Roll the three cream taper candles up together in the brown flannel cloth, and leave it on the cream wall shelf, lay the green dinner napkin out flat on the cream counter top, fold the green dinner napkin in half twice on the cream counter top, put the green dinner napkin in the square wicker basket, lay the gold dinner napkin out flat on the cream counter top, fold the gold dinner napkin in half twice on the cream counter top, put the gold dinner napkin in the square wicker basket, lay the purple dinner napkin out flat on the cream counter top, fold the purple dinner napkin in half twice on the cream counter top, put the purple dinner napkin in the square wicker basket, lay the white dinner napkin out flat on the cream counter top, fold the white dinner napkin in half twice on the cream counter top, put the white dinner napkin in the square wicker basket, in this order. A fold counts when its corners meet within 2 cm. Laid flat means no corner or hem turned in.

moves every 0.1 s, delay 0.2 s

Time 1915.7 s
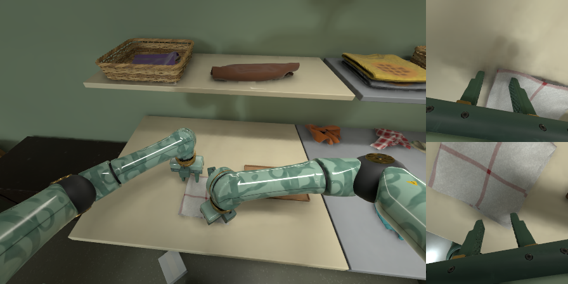C546 R500642304494599511587500550046e574573293 L473650340501600500599499488044e416592296 E506546

R494499501500516501500
R495499500501515501500
R496499501501513500500
R497499501500509500500
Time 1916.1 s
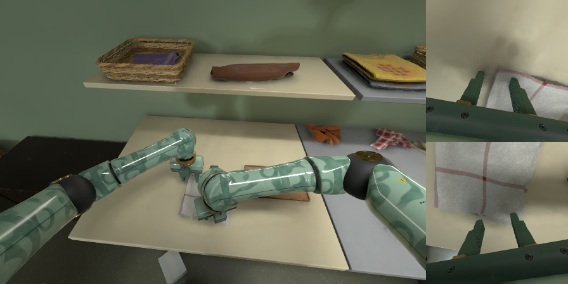C546 R497641304497599513597500525046e569573295 L473650340501600500599499488044e416592296 E506546

R499500500500506500500
R500500500500503500500
R500500500500501500500
hold
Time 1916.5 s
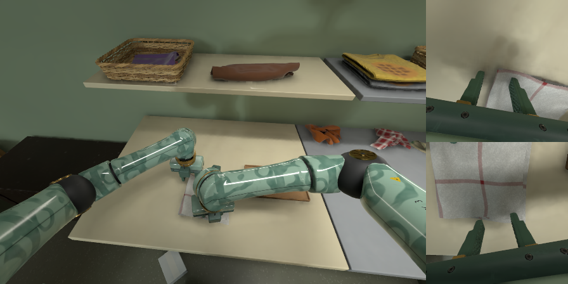C546 R496641305499599514599500510046e567572295 L473650340501600500599499488044e416592296 E506546

hold
R496499500500501500500
R491500501501503500500
R485500503501504500500
R480500504501505500500
